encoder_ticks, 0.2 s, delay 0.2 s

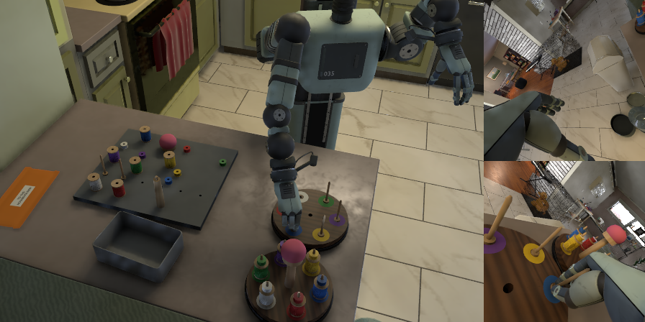R joints 129 -2 -15 88 -18 3 5, 643 -234 40, 12 7 -99, 99 0 12, 0, tips 14 33 103, 14 47 106, 6 37 60, -8 34 54. L joints 169 22 49 111 67 -27 2, 443 170 281, 0 -1 -100, -96 -29 0, 81, tips 13 10 103, 18 -89 104, 3 -89 105, -11 -90 102. Torso joints 719. Base. Camera 1383 -436 910, -75 7 -66, 9 100 0
3518,2022,1875,3051,1839,2083,2109,0,14,33,103,14,47,106,6,37,60,-8,34,54,3970,2303,2602,3314,2805,1737,2068,81,13,10,103,18,-89,104,3,-89,105,-11,-90,102,719,0,0,2048

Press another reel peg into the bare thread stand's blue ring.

3550,2017,1874,3058,1840,2050,2113,0,13,33,103,14,47,106,6,37,60,-8,34,54,3976,2306,2604,3319,2808,1734,2069,81,13,10,103,18,-89,104,3,-89,105,-11,-90,102,718,0,0,2048
